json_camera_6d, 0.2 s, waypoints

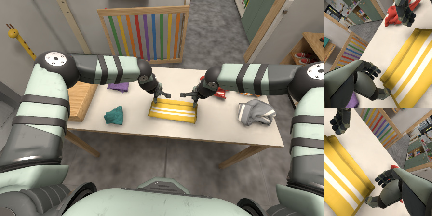R 159 -32 723, -3 66 75, 11 -74 66, 45, tips 13 10 105, 18 68 105, 3 67 105, -10 68 102. L -23 -53 734, -5 65 76, -27 72 -64, 44, tips 12 -11 105, 18 -68 105, 3 -68 105, -11 -68 102. Base. Head 5 58. Camera 684, 0 -53 -85
{"right": {"position": [0.159, -0.032, 0.723], "rotation": [-0.993, -0.101, 0.054, 0.111, -0.741, 0.662], "gripper": 0.045, "thumb": [0.013, 0.010, 0.105], "index": [0.018, 0.068, 0.105], "middle": [0.003, 0.067, 0.105], "ring": [-0.010, 0.068, 0.102]}, "left": {"position": [-0.023, -0.053, 0.734], "rotation": [0.962, 0.234, -0.141, -0.269, 0.723, -0.636], "gripper": 0.044, "thumb": [0.012, -0.011, 0.105], "index": [0.018, -0.068, 0.105], "middle": [0.003, -0.068, 0.105], "ring": [-0.011, -0.068, 0.102]}, "base": [0.000, 0.000, 0.000], "head": [0.089, 1.014]}

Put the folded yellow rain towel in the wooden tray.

{"right": {"position": [0.159, -0.027, 0.726], "rotation": [-0.994, -0.099, 0.055, 0.111, -0.755, 0.647], "gripper": 0.045, "thumb": [0.013, 0.011, 0.105], "index": [0.018, 0.068, 0.105], "middle": [0.003, 0.068, 0.105], "ring": [-0.010, 0.068, 0.102]}, "left": {"position": [-0.023, -0.049, 0.738], "rotation": [0.962, 0.235, -0.141, -0.270, 0.734, -0.623], "gripper": 0.044, "thumb": [0.012, -0.011, 0.105], "index": [0.018, -0.068, 0.105], "middle": [0.004, -0.068, 0.105], "ring": [-0.011, -0.068, 0.102]}, "base": [0.000, 0.000, 0.000], "head": [0.089, 1.014]}
